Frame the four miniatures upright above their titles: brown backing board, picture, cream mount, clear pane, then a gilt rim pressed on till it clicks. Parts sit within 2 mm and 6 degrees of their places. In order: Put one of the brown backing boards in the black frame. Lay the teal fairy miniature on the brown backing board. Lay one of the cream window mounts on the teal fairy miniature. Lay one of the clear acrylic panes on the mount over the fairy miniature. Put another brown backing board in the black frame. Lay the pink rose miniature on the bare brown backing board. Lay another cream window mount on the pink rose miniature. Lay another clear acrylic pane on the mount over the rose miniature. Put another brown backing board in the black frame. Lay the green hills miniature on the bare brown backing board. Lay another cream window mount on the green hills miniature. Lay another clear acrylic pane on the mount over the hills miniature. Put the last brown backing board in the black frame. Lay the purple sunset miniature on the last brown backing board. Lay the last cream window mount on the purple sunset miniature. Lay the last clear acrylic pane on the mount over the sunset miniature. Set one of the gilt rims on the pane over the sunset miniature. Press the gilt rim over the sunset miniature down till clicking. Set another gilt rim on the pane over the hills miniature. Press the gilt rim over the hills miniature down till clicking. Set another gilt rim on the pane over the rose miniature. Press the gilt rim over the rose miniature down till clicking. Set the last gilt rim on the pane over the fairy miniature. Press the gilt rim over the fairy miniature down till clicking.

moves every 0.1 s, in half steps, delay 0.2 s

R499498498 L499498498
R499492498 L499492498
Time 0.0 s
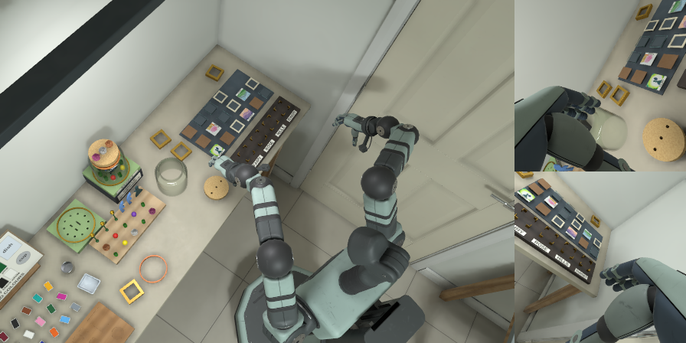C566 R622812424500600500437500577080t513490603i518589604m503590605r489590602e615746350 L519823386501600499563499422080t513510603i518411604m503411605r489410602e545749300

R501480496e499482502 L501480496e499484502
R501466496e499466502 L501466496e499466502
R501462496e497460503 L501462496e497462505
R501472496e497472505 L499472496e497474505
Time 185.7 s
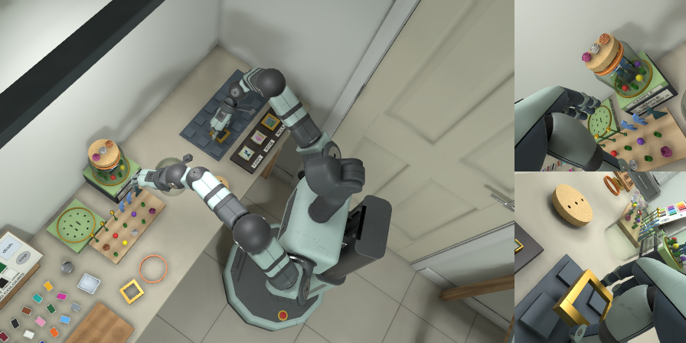C566 R521865446499600500438500422036t512507604i512574605m506538552r492536547e551764437 L462816370501600500596499471080t513510603i518411604m503411605r489410602e531741313

R608500506
R601500504500494500500
R592504502500494500500
R561512501
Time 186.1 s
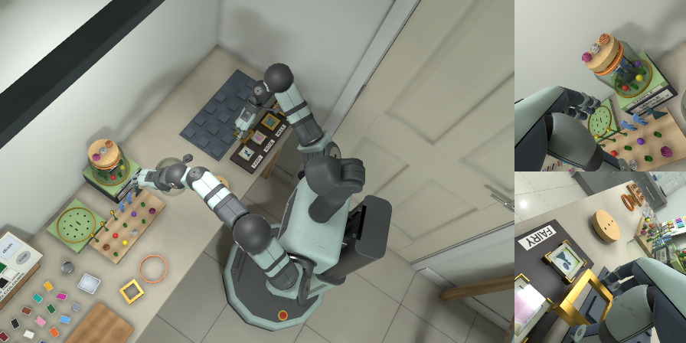C566 R544865448500600500441500419036t512507604i512574605m506538552r492536547e557762441 L462816370501600500596499471080t513510603i518411604m503411605r489410602e531741313

R529518500501498498500
R510514499501498498500
hold
hold
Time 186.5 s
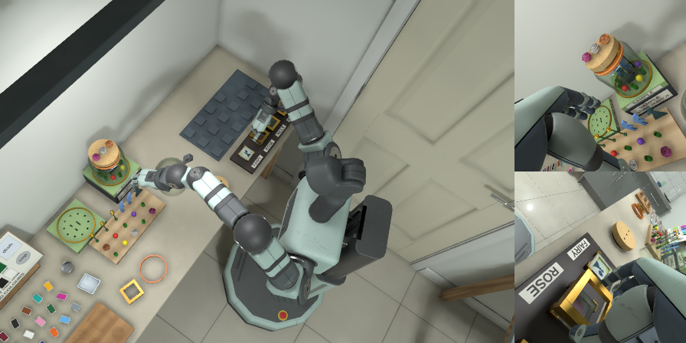C566 R555868449500600501444501417036t512507604i512574605m506538552r492536547e558765444 L462816370501600500596499471080t513510603i518411604m503411605r489410602e531742313

hold
hold
hold
R498498499
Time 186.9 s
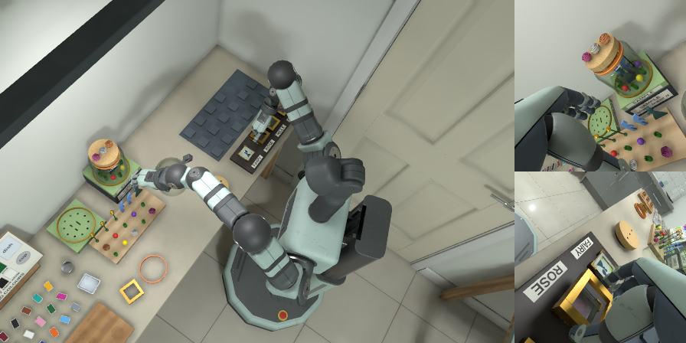C566 R555869449500600501444501417036t512507604i512574605m506538552r492536547e558765444 L462816370501600500596499471080t513510603i518411604m503411605r489410602e531741313

R498500501
hold
R501498498
Rt499513499i502488500
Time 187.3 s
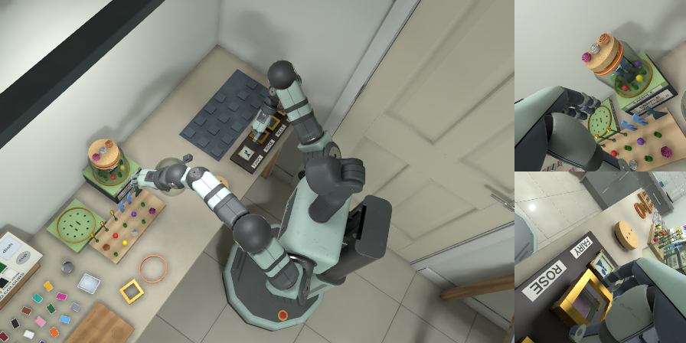C566 R555869449500600501444501417036t512507604i512574605m506538552r492536547e558765444 L461816370501600500596499471080t513510603i518411604m503411605r489410602e531742313

hold
R501500498
R501504496498502501500
R501508496
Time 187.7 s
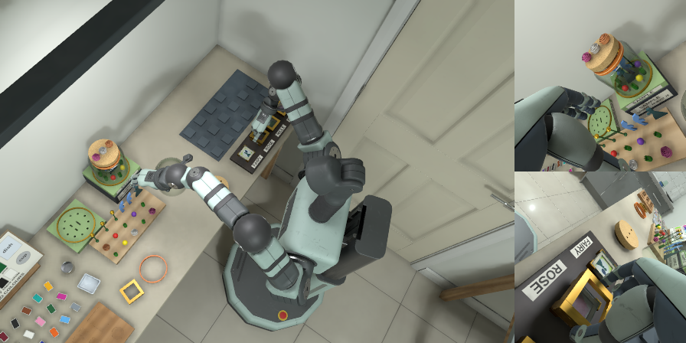C566 R554869449500600501444501417036t511507604i513574605m506538552r492536547e558765444 L462816370501600500596499471080t513510603i518411604m503411605r489410602e531741313

R501508498t502512500
R501508498
R501508498
R501508498
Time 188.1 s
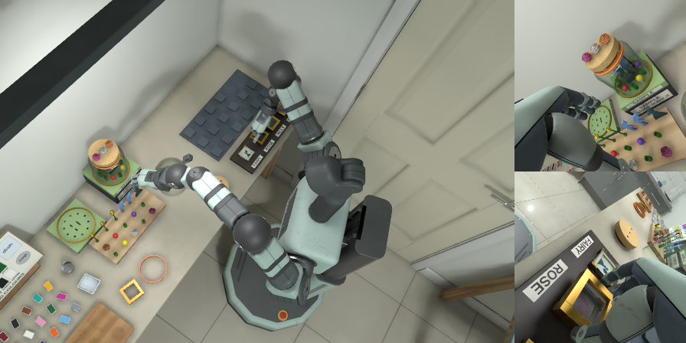C566 R554871449500600500443500418036t511507604i514574605m506538552r492536547e558767445 L462816370501600500596499471080t513510603i518411604m503411605r489410602e531741313

R501510498
R501508498
hold
hold
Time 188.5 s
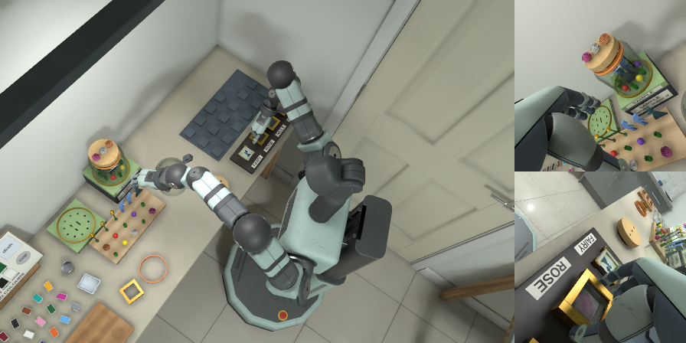C566 R554873449500600500443500418036t512507605i513574605m506538552r492536547e558768446 L462816370501600500596499471080t513510603i518411604m503411605r489410602e531742313

Rt502513499i500488500
hold
Rt501506500i500494500
Rt499500500i501500500
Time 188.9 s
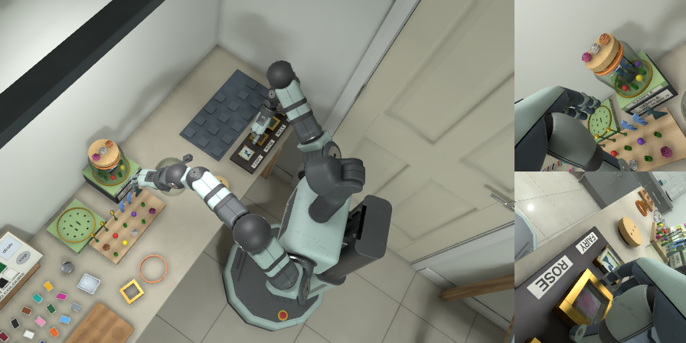C566 R554873449500600500443500418036t512507605i513574605m506538552r492536547e558768447 L462816370501600500596499471080t513510603i518411604m503411605r489410602e531741313

Rt499499500
Rt499499500i500501500
Rt500499500
Rt500499500i500501500
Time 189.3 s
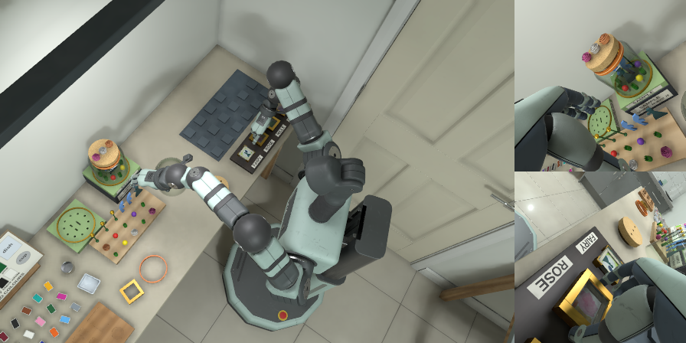C566 R554873449500600500443500418039t512505605i514575605m506538552r492536547e558768446 L462816370501600500596499471080t513510603i518411604m503411605r489410602e531741313

Rt500495500i500504500
Rt500494500i500506500m500499504r500499504
Rt501495500i500504500m500498506r500498505
Rt501497500m500499507r500498506
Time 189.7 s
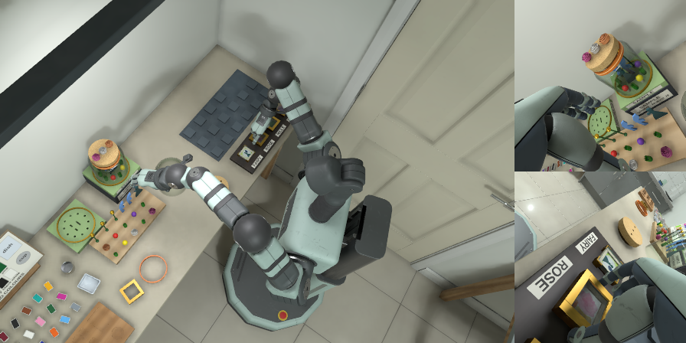C566 R554873449500600500443500418043t512502605i513578605m506538553r492536547e558768446 L462816370501600500596499471080t513510603i518411604m503411605r489410602e531741313

R501494498m500500505r500499505
R501486498i499500500m500501504
R501480498
R501480498
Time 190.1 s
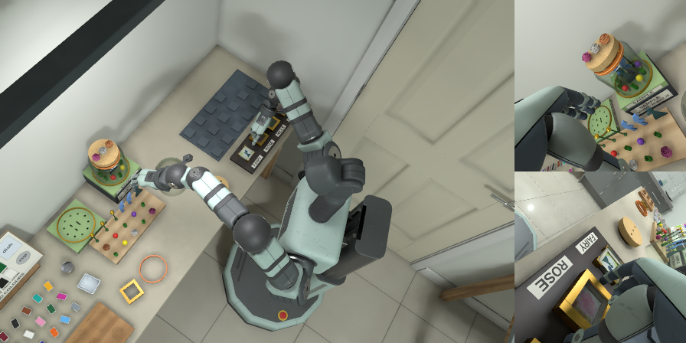C566 R554872449500600500443500418048t512498605i513581605m506536560r492533554e558767446 L462816370501600500596499471080t513510603i518411604m503411605r489410602e531741313

R501484498
hold
R501496498
hold
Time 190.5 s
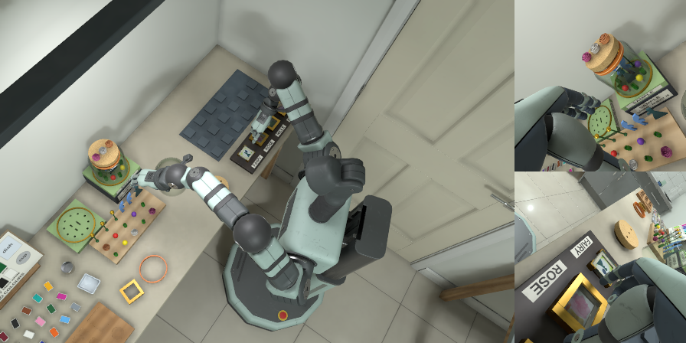C566 R554869449500600500443500418049t512497605i512581605m505537562r492534555e558765445 L462816370501600500596499471080t513510603i518411604m503411605r489410602e531741313

hold
Rt500503500i500497500
Rt500507500i500493500
Rt500509500i500491500
Rt500511500i500490500
Rt500504500i500498500
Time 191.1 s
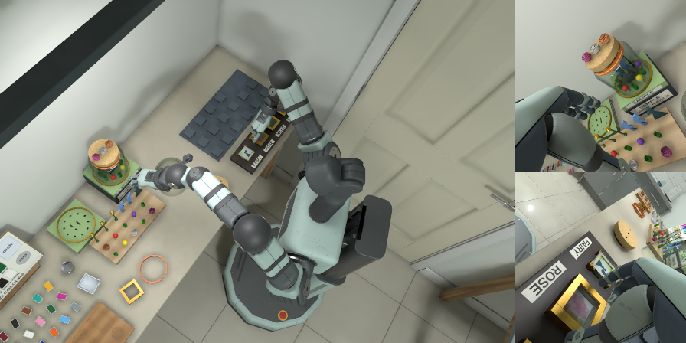C566 R554869449500600500443500418040t512504605i512575605m505537562r492534555e558765445 L462816370501600500596499471080t513510603i518411604m503411605r489410602e531742313

Rt501513499i501486499m500500499
Rt500498500i500499500m500500501
Rt500499500i500497500
Rt499500500m500500501
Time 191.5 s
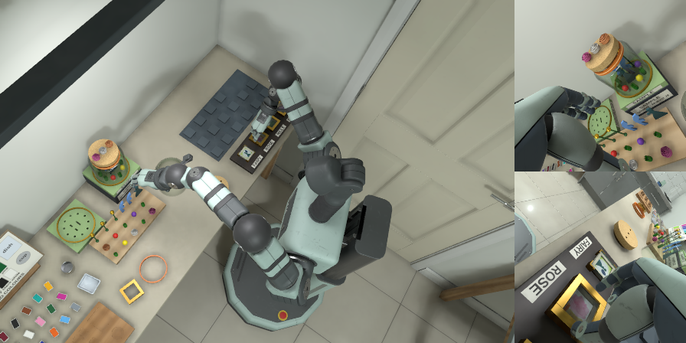C566 R554869449500600500443500418024t513513604i513564605m506537562r492534555e558765445 L462816370501600500596499471080t513510603i518411604m503411605r489410602e531742313

Rt501520497i502480496m500500498r500500499
Rt500501500i500499500m499500500r500500501
Rt500502500i500501500
Rt500493501i499510501m500500501r500500501
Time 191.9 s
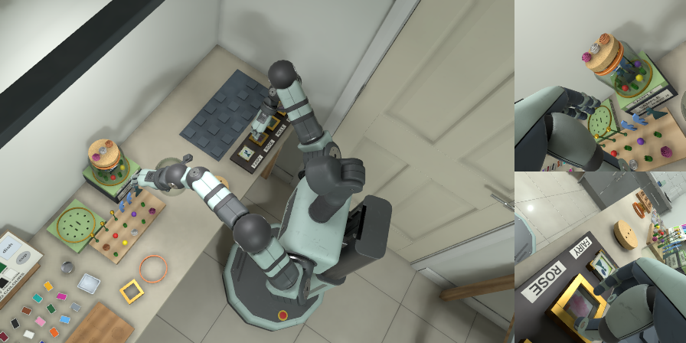C566 R554869449500600500443500418013t513521604i514555604m505537562r492534555e558765445 L462816370501600500596499471080t513510603i518411604m503411605r489410602e531741313

hold
Rt500497500
hold
R501500498
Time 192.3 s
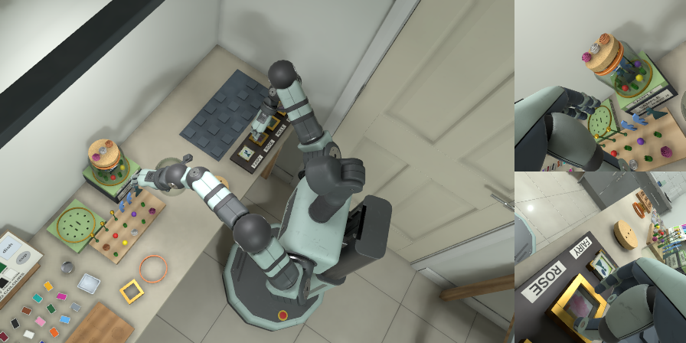C566 R554869449500600500443500418024t513514605i513565605m505537562r492534556e558765445 L462816370501600500596499471080t513510603i518411604m503411605r489410602e531741313

R499504496
R499510496502500501500
R501514496
R501516498
R502520499
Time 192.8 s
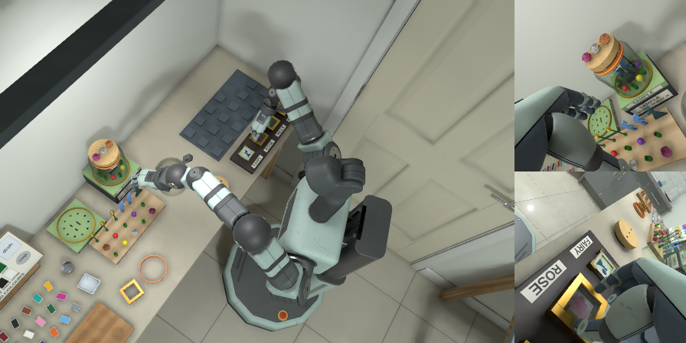C566 R554870448500600500443500418025t513513604i513565605m505537562r492534556e558766445 L462816370501600500596499471080t513510603i518411604m503411605r489410602e531741313

R502524499
R502528501t500502500i500502501
R504530501
Rt500504501i500504502
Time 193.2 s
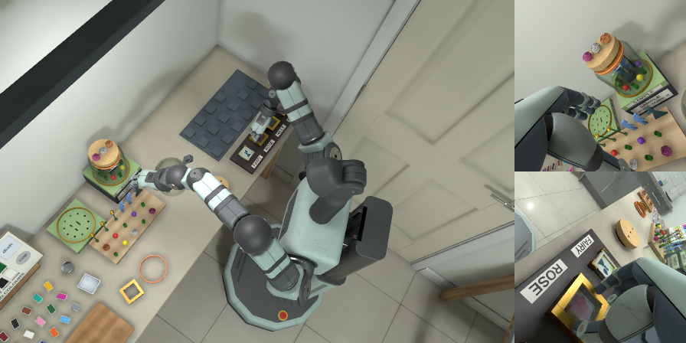C566 R554871448499600501443500418026t512511604i512563604m505537562r492534556e557767445 L462816369501600500596499471080t513510603i518411604m503411605r489410602e531742314

Rt501505501
Rt501506501i501505502
R506524505t501507500i501506501
R506512505i501507501
R505498503t501507500i501507501
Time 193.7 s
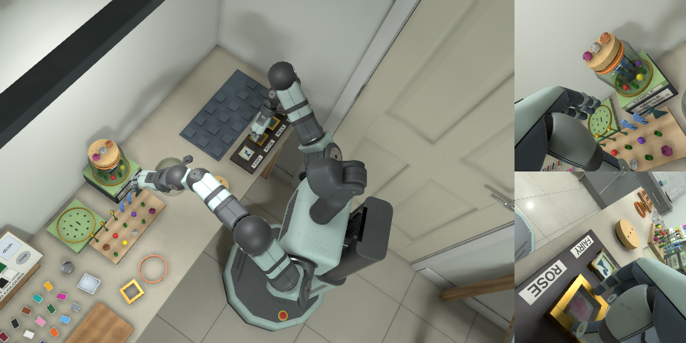C566 R554871448499600501443500418026t512511605i512562605m505537562r492534556e558767445 L462816369501600500596499471080t513510603i518411604m503411605r489410602e531742314

R504482499
R503476495500500500500t500501500
R502482493t500497500i500498500
Ri499496499
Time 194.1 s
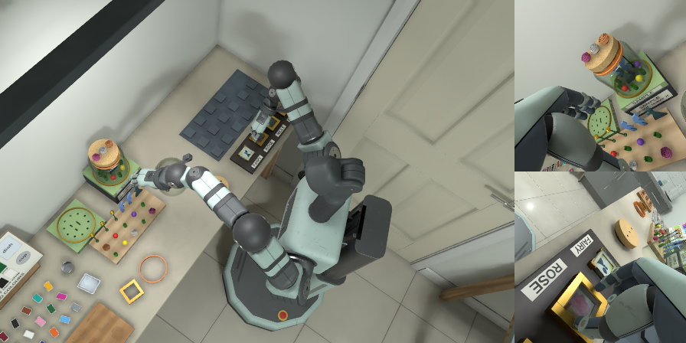C566 R554869449500600500443500418023t513518605i513569606m505537562r492534556e558764444 L461816371501600499596499471080t513510603i518411604m503411605r489410602e531742313

R502498499
Rt500498500
hold
R501496498
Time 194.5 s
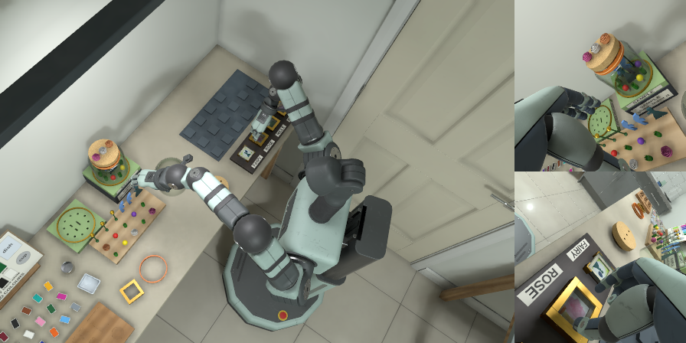C566 R554867448500600500443500418024t513515605i513565605m505537562r492534556e558764444 L462816370501600500596499471080t513510603i518411604m503411605r489410602e531742313

R501484496
R501468498
R501440498
R497416497
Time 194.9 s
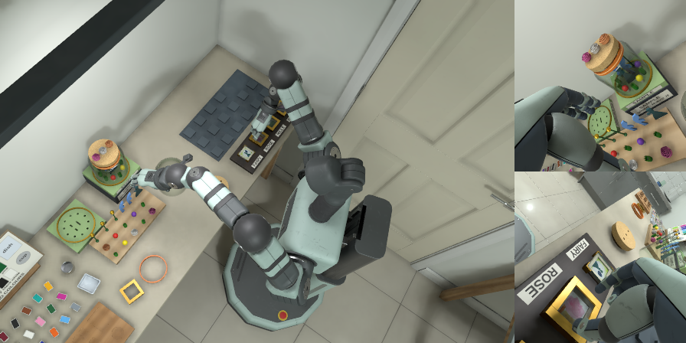C566 R554865448500600500443500418025t513514605i512565605m505537562r492534556e559761442 L462816370501600499596499471080t513510603i518411604m503411605r489410602e531741313

R481408491500506500500
R460416485500512500500e535440448
R431448477500522500500
R406480471500530500500
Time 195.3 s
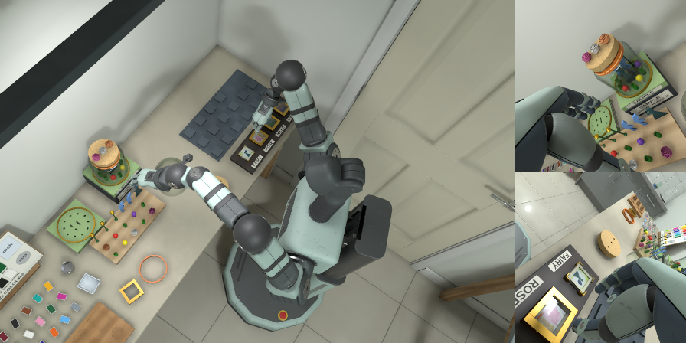C566 R551848447500600501441500419025t513513605i512565605m505537562r492534556e564748432 L462816370501600500596499471080t513510603i518411604m503411605r489410602e531742313

R393498469500532500500
R390500467500534500500
R392500467500534500500
R394498466501534502500
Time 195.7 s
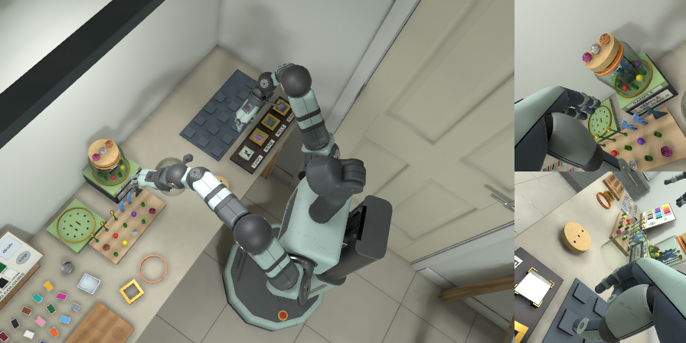C566 R531844442500600500425500433025t513513605i512565605m505537562r492534556e560746423 L461816370501600499596499471080t513510603i518411604m503411605r489410602e531742313

R401498468501532502500
R411500472501528502500
R433500478500520500500
R458500485500514500500
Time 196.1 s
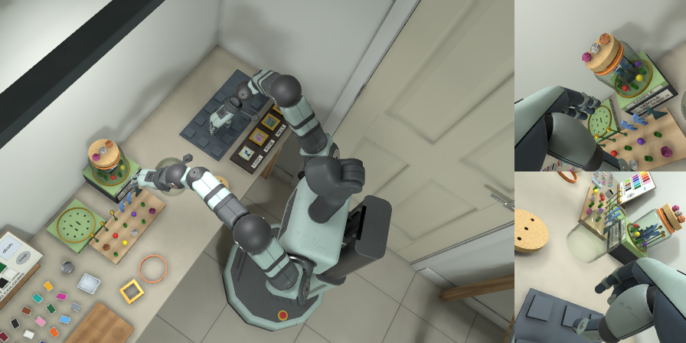C566 R509844436500600500412500453025t513513605i512565605m505537562r492534556e553747415 L462816370501600500596499471080t513510603i518411604m503411605r489410602e531742313

R483498492
R497498497501502502500
hold
hold
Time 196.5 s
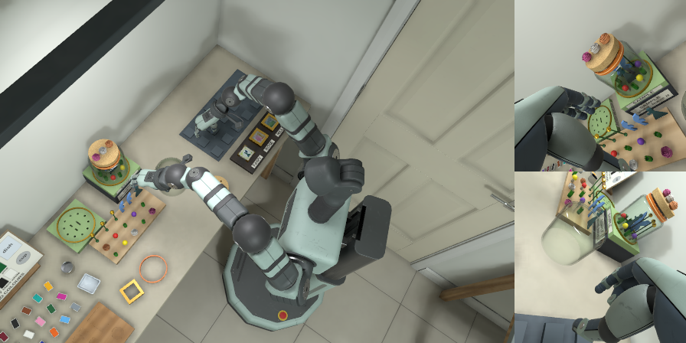C566 R501844433500600500408500461025t513513605i512565605m505537562r492534556e551748412 L461816370501600500596499471080t513510603i518411604m503411605r489410602e531742313

hold
hold
B500498496
B499493483
B497486465
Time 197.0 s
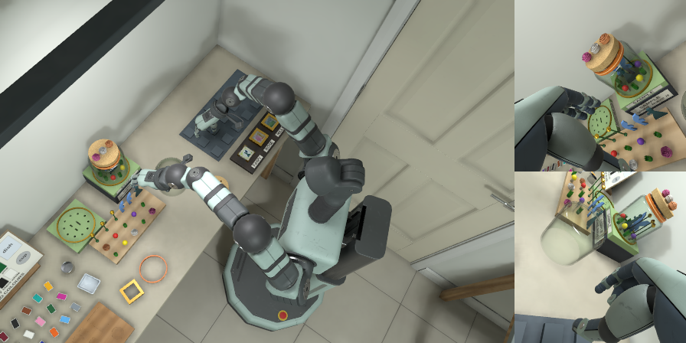C566 R501844433500600500408500461025t513513605i512565605m505537562r492534556e552748412 L461816370501600500596499471080t513510603i518411604m503411605r489410602e531742314

B495479448
B494475438
B494473435
B495474438
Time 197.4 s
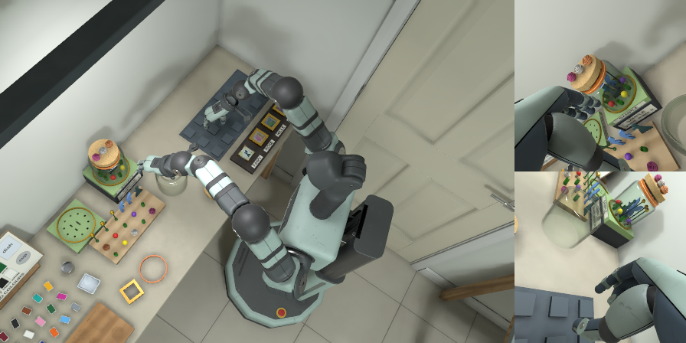C566 R515844449500600501404500471025t513513605i512565605m505537562r492534556e566748425 L469816391501600500592499460080t513510603i518411604m503411605r489410602e533742330

B496479448
B497485463
B498493481
hold
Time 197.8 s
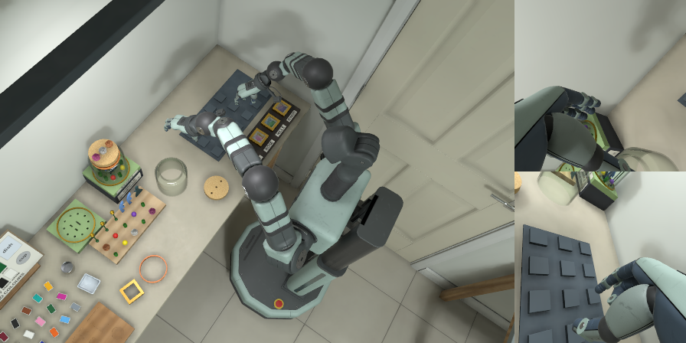C566 R542844472500600500401500488025t513513605i512565605m505537562r492534556e585748437 L486816422501600499584499445080t513510603i518411604m503411605r489410602e537742348

hold
hold
hold
hold
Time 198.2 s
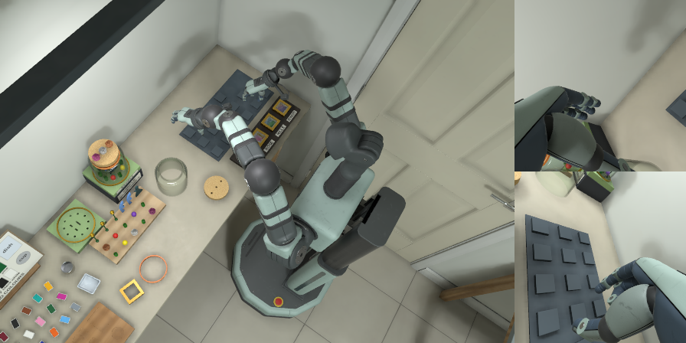C566 R544844472500600501401500490025t513513605i512565605m505537562r492534556e586748437 L487816424501600499583499444080t513510603i518411604m503411605r489410602e537742349

hold
hold
hold
hold
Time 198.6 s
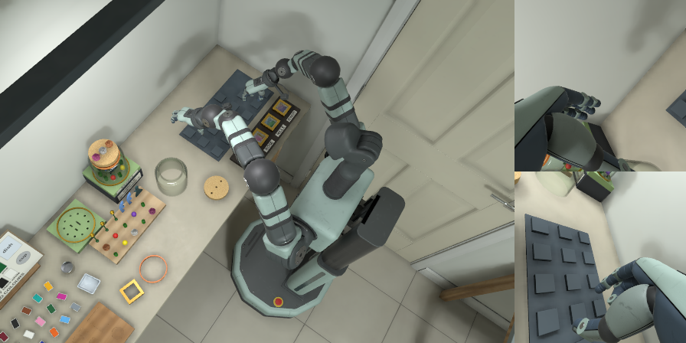C566 R544844473500600500400500490025t513513605i512565605m505537562r492534556e586748438 L488816425501600499583499444080t513510603i518411604m503411605r489410602e537742349

hold
hold
Li499500500m500508500r500503501
Li497500500m500529494r500520500
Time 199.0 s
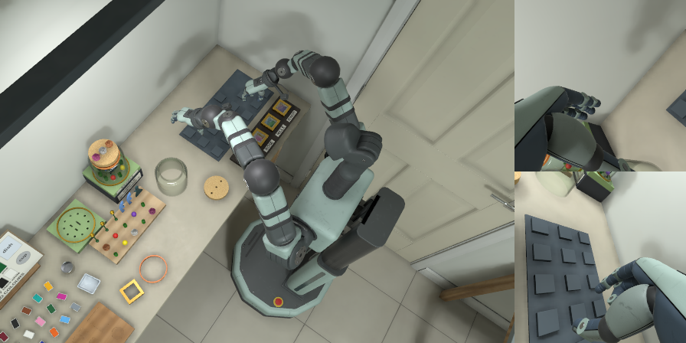C566 R544844473500600500401500490025t513513605i512565605m505537562r492534556e586748438 L488816424501600499583499444080t513510603i518411604m503411605r489410602e537742349

Li496500500m501546476r501549484
Li496500500m502541464r502550462
Lm503523468r502532458
Lm501507483
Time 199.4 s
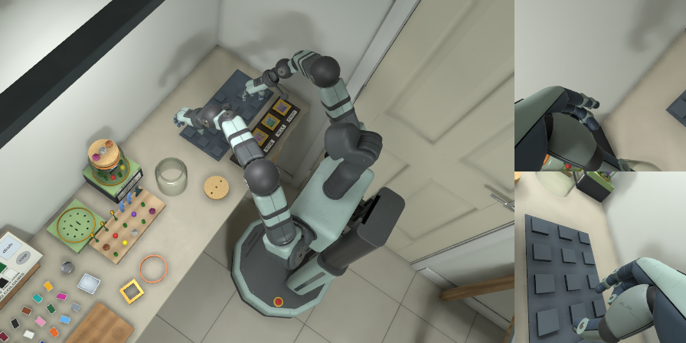C566 R544844473500600500401500490025t513513605i512565605m505537562r492534556e586748437 L488816424501600499583499444064t513510603i514411604m504456583r490457587e537742349

Lm500502494r501502489
Lm500500495r500500495
L500500494t500498501i500503501m500500496r500499496
L497502482t500495501i500505501
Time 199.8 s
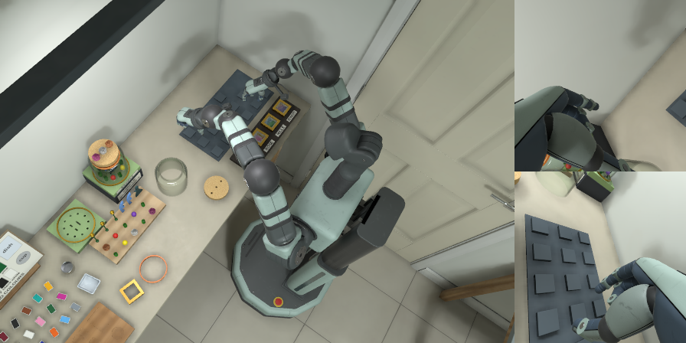C566 R544844473500600500401500490025t513513605i512565605m505537562r492534556e586748437 L488816424501600499583499444060t513511603i513412604m505463565r492467558e537742349

L490504465500502500500i500505501
L481508441500504500500t500495501i500503500
L475514420500506500500i500500499
L470516405500506500500
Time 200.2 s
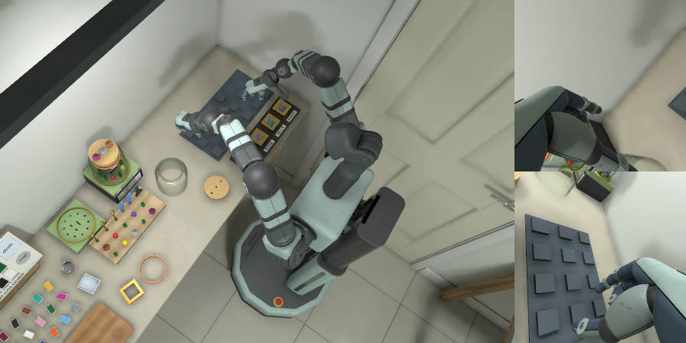C566 R544844473500600500401500490025t513513605i512565605m505537562r492534556e586748438 L485817418501600499582499442051t513506604i513421607m505463563r492466556e535740344

L468518399500506500500i500497498
L468518397500506500500t500499500
L468518397500506500500t500485502i500511501m500500498r500500499
L466518397500506500500t500501499i500494498m500500499r500501500
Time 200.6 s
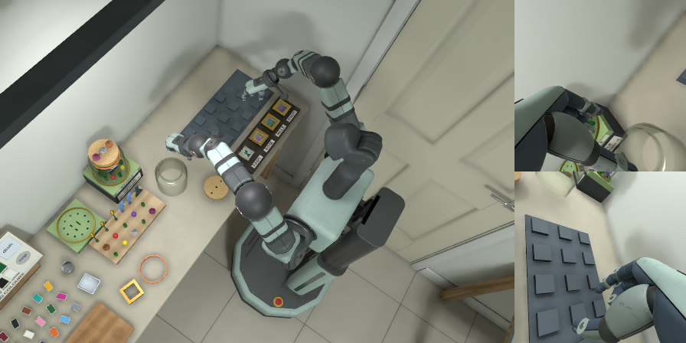C566 R544844473500600500401500490025t513513605i512565605m505537562r492534556e586748438 L479821397501600499579499439047t513503605i513422607m505463563r492466556e531738328

L468520397500506500500t500501500i500496499
L468520397500506500500t501479499i501515499m500500499r500500499
L468518397500506500500t500503499i500492498m500500501r500499500
L468518399500506500500t500504499i500492498
